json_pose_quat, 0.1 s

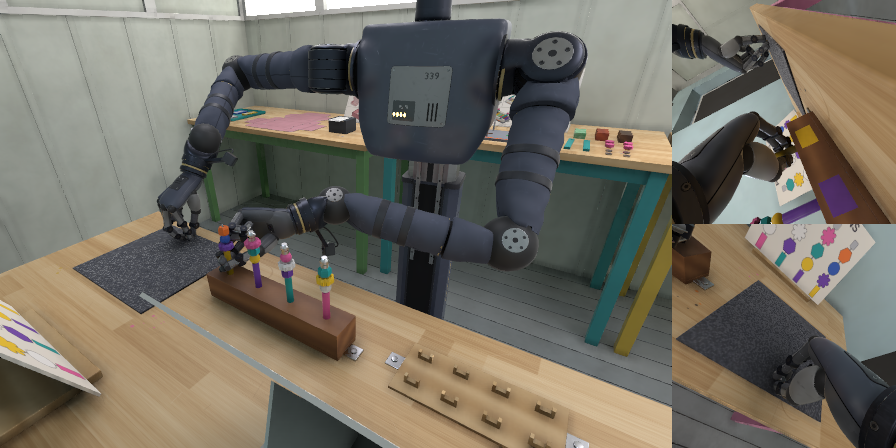R 394 -445 16, 0 0 -100, 99 -13 0, 3, tips 14 36 125, 23 50 125, 6 57 125, -10 40 64, -21 39 57. L 507 -212 66, 96 -11 -25, 11 99 -1, 0, tips 15 -40 123, 24 -54 126, 7 -49 124, -10 -43 56, -22 -42 51. Base. Camera 885 204 407, -79 -41 -46, -45 89 -3
{"right": {"position": [0.394, -0.445, 0.016], "rotation": [0.001, 0.751, 0.661, 0.001], "gripper": 0.003, "thumb": [0.014, 0.036, 0.125], "index": [0.023, 0.050, 0.125], "middle": [0.006, 0.057, 0.125], "ring": [-0.010, 0.040, 0.064], "little": [-0.021, 0.039, 0.057]}, "left": {"position": [0.507, -0.212, 0.066], "rotation": [0.611, 0.043, 0.790, -0.038], "gripper": 0.000, "thumb": [0.015, -0.040, 0.123], "index": [0.024, -0.054, 0.126], "middle": [0.007, -0.049, 0.124], "ring": [-0.010, -0.043, 0.056], "little": [-0.022, -0.042, 0.051]}, "base": [0.000, 0.000, 0.000]}

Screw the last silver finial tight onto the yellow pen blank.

{"right": {"position": [0.393, -0.445, 0.022], "rotation": [0.002, 0.751, 0.661, 0.001], "gripper": 0.000, "thumb": [0.016, 0.044, 0.122], "index": [0.023, 0.052, 0.124], "middle": [0.006, 0.053, 0.123], "ring": [-0.010, 0.040, 0.061], "little": [-0.021, 0.039, 0.055]}, "left": {"position": [0.499, -0.213, 0.065], "rotation": [0.610, 0.046, 0.790, -0.039], "thumb": [0.018, -0.073, 0.105], "index": [0.017, -0.029, 0.113], "middle": [0.005, -0.037, 0.116], "ring": [-0.010, -0.044, 0.056], "little": [-0.021, -0.041, 0.052]}}
